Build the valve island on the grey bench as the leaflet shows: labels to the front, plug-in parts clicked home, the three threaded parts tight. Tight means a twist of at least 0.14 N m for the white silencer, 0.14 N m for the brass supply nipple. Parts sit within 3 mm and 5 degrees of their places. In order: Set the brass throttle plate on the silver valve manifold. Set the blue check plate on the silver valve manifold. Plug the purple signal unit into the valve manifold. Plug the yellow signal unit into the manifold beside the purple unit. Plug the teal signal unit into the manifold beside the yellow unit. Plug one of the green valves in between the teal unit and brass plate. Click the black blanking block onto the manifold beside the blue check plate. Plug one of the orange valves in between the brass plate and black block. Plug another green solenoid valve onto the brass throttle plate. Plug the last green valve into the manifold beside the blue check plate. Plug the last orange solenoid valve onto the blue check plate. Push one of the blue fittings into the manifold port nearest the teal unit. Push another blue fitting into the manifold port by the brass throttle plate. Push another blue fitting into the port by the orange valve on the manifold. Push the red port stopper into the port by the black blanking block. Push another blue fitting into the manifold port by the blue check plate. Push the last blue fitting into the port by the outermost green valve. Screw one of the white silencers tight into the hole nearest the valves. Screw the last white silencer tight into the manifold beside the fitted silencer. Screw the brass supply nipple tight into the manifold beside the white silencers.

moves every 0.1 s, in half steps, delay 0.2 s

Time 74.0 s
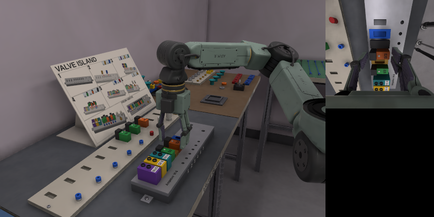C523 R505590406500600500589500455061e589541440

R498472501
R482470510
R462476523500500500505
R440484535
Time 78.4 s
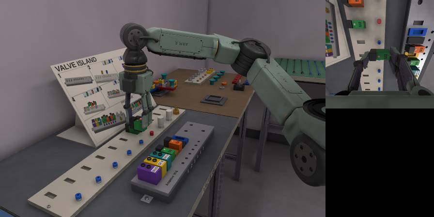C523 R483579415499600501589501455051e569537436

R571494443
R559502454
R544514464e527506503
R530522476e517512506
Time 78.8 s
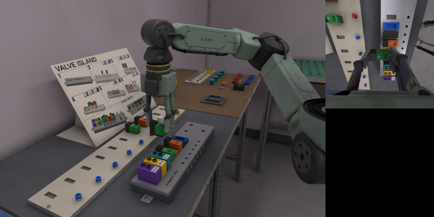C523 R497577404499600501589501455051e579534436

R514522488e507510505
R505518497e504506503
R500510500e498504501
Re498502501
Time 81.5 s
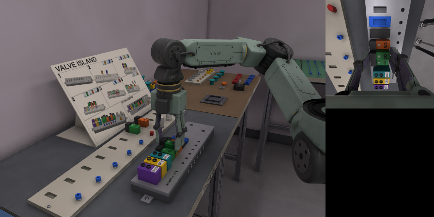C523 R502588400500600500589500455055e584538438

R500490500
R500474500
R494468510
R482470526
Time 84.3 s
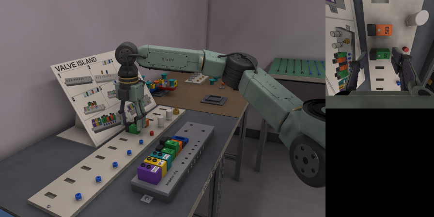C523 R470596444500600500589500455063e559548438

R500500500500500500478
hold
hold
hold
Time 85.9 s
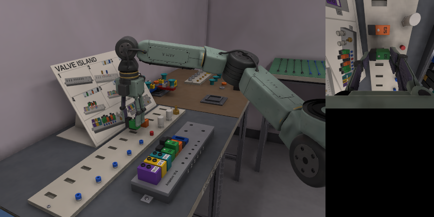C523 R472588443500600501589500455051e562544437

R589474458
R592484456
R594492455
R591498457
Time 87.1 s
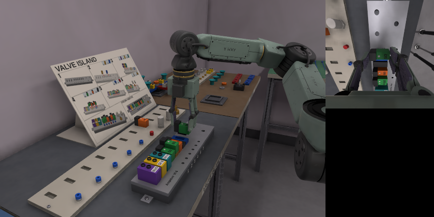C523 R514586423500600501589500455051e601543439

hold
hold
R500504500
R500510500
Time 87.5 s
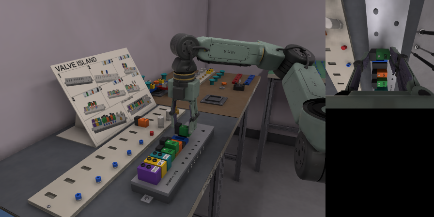C523 R514587423500600500589500455051e601543439

R500512500
R500510500
R500512500
R500516500
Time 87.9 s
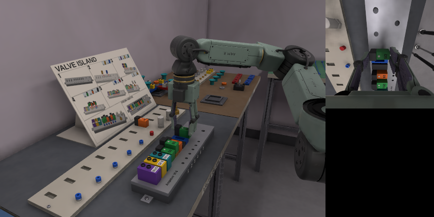C523 R514589423500600500589500455051e601544439

R500518500
R500522500
hold
hold
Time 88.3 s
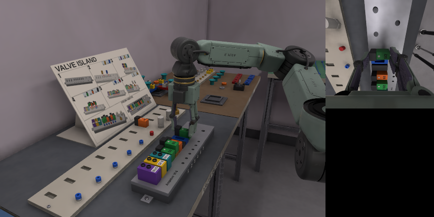C523 R514590423500600501589501455051e602545439

R500506500
R500498500
R500496500
hold
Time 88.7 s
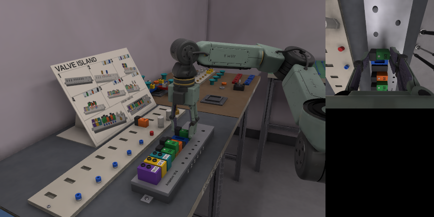C523 R514591423500600501589500455051e602545439

hold
R500496500500500500510
hold
hold
hold
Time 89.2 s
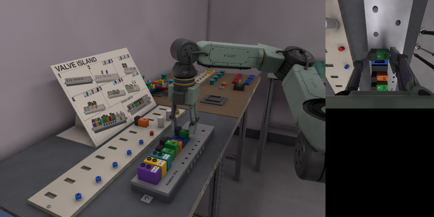C523 R514591423500600501589500455054e602545439

R500492500
R500476500
R491470509
R474472523
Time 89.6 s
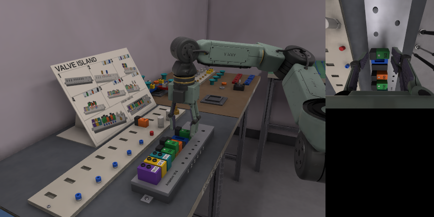C523 R514589423500600501589500455061e602544439

R456480540500500500505
R440486556
R430494564
R427498567e429512507
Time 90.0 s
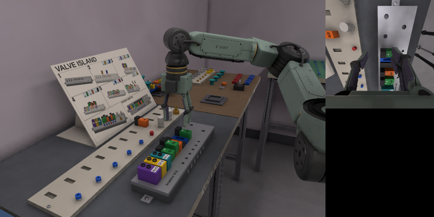C523 R505583431500600500589500455065e593541439

R427502567e429514505
R427508567
R434510562
R441512555
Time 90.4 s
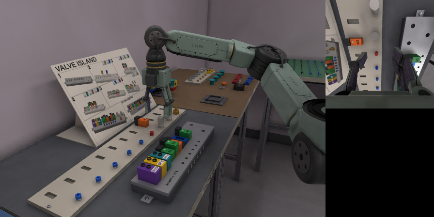C523 R491583444500600500589499455066e581543440

R452516545
R464518534
R476518522
R488518511
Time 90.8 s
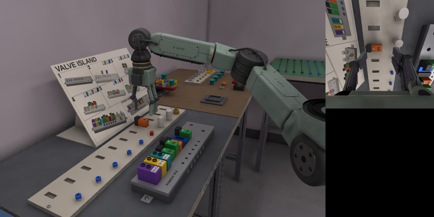C523 R478587456500600500589499455066e565546439

R496514505
hold
R500500500500500500500
hold
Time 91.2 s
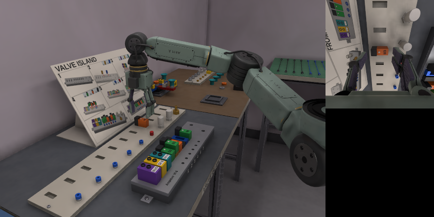C523 R477589457500600500589500455066e563547439

hold
R500514500
R500526500500500500497
R500530500
R500524500500500500497
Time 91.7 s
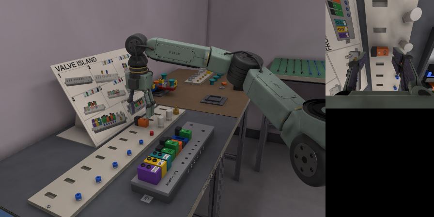C523 R477592457500600500589500455065e564548439

R500518500
R500510500
R500504500
hold
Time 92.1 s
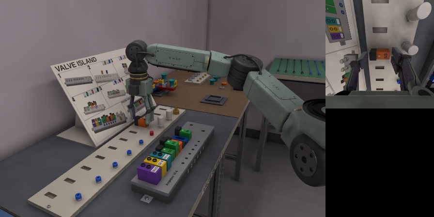C523 R477596457500600500589500455062e564550440

R500500500500500500480
hold
hold
hold
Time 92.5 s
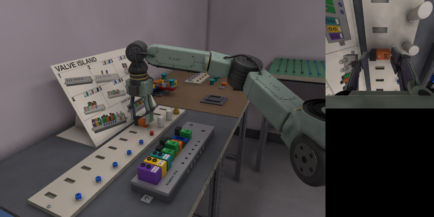C523 R477596457500600500589500455052e564550440

hold
hold
hold
hold
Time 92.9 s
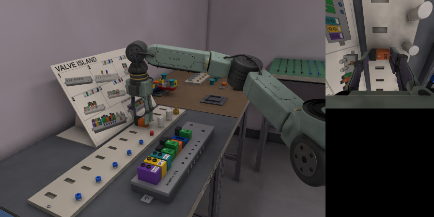C523 R477596457500600500589500455051e564550440

R500482500
R504462498
R515452482
R529450466
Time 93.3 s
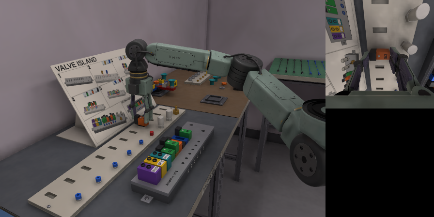C523 R477593457500600500589500455051e564549440

R545450445
R560454431
R567458422
R568464419e563482498
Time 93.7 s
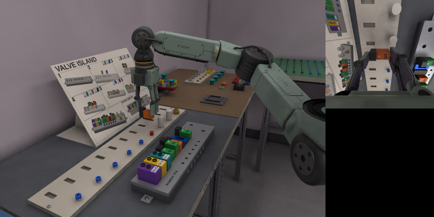C523 R486581446500600501589501455051e574541439

R569470418
R569478418
R563492424
R554508436
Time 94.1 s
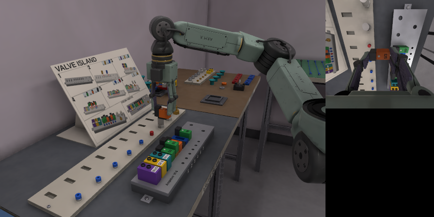C523 R502575428499600501589501455051e589537438

R540524453
R525532470
R512530484
R504522495
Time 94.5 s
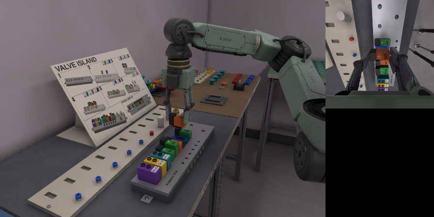C523 R511579418500600501589500455051e597538437

R500510500
hold
hold
R500510500
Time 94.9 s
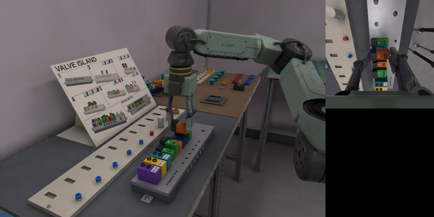C523 R511582417500600500589500455051e597539438

R500518500
R500518500e501516506
R500514500
R500512500
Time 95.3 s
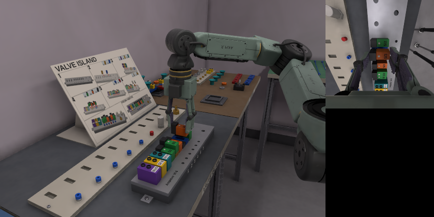C523 R511585417500600500589500455051e597541438

R500510500
R500512500
R500516500
R500520500
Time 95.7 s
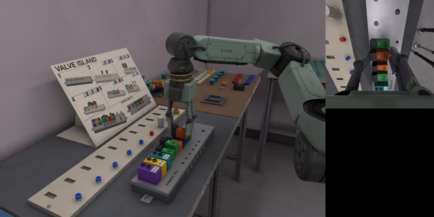C523 R511587417500600501589500455051e597542439

R500520500
R500520500
hold
R500508500
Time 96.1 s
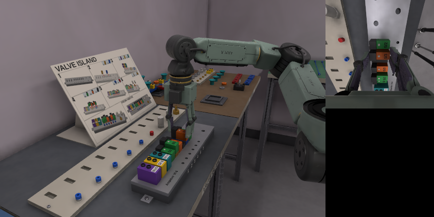C523 R511588417500600500589500455051e597542439

R500504500
R500502500
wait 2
R500502500500500500510
hold
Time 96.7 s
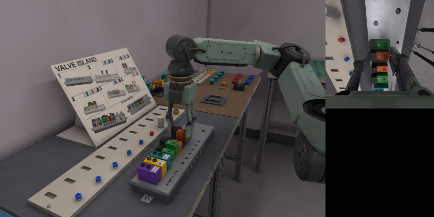C523 R511588417500600500589500455051e597542439

hold
hold
R500490500
R500474500
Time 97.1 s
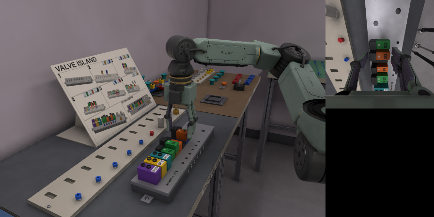C523 R511588417500600500589500455061e598542439

R492466493
R478466480500498500500
R459474463500496500500
R441484446500496500500
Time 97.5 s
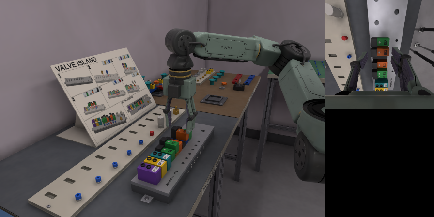C523 R509582415500600500589500455061e595539438

R429496437500496500465
R423502431500496500500e406486490
R423506431498494501500e405498489
R423510431499494503500e395522492
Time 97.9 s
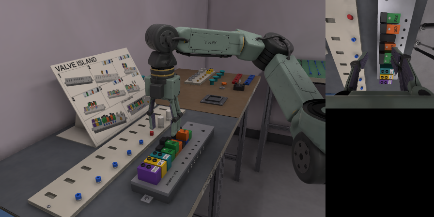C523 R494580402501600500591500458056e577534436

R423512431501494502500e397524486
R420514430500494500500
R422516429501494502500
R424518432499494503500
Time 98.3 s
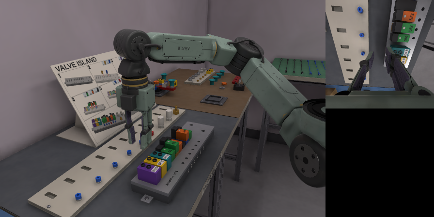C523 R477582387501600500593499462026e554536431

R425520434499494503500
R425522434499494503500
R431522437499494503500
R439522447501494502500e435520456
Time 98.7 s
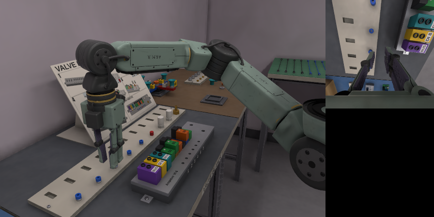C523 R461587372501600500594499467026e535537421

R449522457
R460522465499496503500
R474520478
R488516491
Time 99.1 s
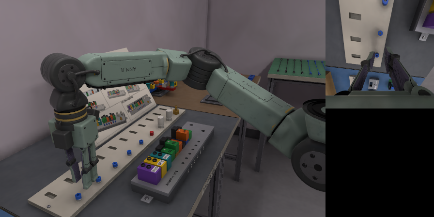C523 R450591362501600501595500469026e525540414

R495512498500498500500
hold
R500502500
hold
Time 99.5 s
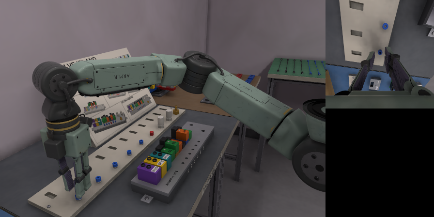C523 R448594360500600500596500471026e521542411

hold
R500510500
R502522499
R502526499
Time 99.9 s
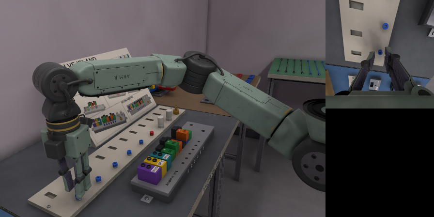C523 R448594360500600500596500471026e521542411

R500522500500500500496
R500516500
R500508500
hold
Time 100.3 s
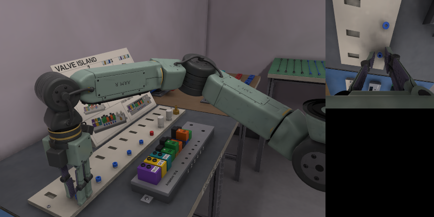C523 R448600360500600500596500471023e521545412

R500500500500500500478
hold
hold
hold
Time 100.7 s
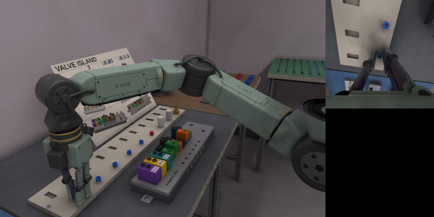C523 R448600360500600500596500471013e521545412

hold
hold
hold
hold
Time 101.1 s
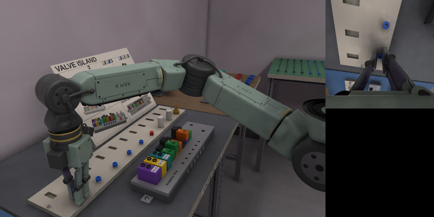C523 R448600360500600500596500471012e521545412

R500484500
R501466502
R513446507
R527436512
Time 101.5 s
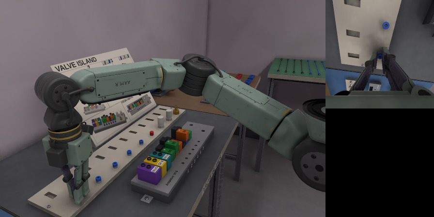C523 R448597360500600500596500471011e522543412

R548436521
R568444529
R581452535
R587460539
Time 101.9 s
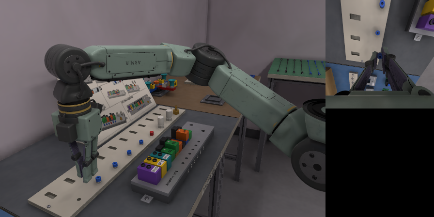C523 R456585363499600500596501471011e527537414

R588468540e578490546
R587476539e576498543
R590484539e582500542
R594488542e587502539
